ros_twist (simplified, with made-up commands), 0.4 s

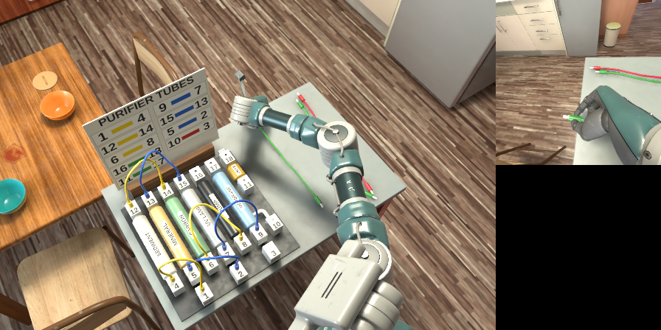R 607 -631 861, 61 -21 -77, -58 -77 -25, 0, tips 15 36 123, 16 58 124, 6 45 63, -10 41 57, -22 41 51. Base. Camera 132 190 2092, 25 -43 -87, -87 -49 -1

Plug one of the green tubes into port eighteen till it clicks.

twist: {linear: {x: -0.010, y: 0.047, z: 0.081}, angular: {x: 0.58, y: -0.33, z: -0.31}}
gripper: {position: 0.000}
thumb: {thumb_x: 0.003, thumb_y: 0.001, thumb_z: 0.000}
index: {index_x: 0.000, index_y: 0.000, index_z: 0.000}
middle: {middle_x: 0.000, middle_y: 0.000, middle_z: 0.000}
ring: {ring_x: 0.000, ring_y: 0.003, ring_z: -0.002}
little: {little_x: 0.000, little_y: 0.000, little_z: 0.000}
cmd_vel: {linear: {x: 0.000, y: 0.000}, angular: {z: 0.000}}
